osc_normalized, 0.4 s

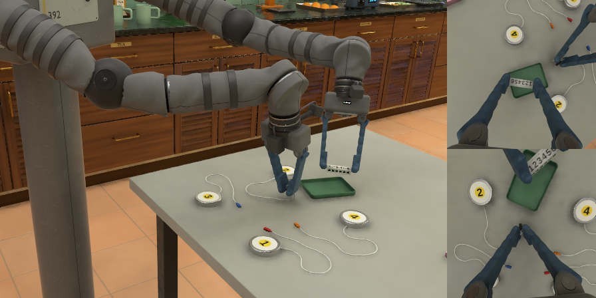R 638 78 31, 4 21 -98, 97 -24 -1, 4. L 718 187 65, 11 -39 -91, -96 -28 0, 54. Camera 979 -865 534, -44 81 -39, 87 48 3

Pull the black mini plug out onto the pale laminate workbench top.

[0.000, 0.007, -0.045, -0.009, -0.009, -0.002, 0.73, 0.000, 0.000, 0.000, 0.000, 0.000, 0.000, 0.29]
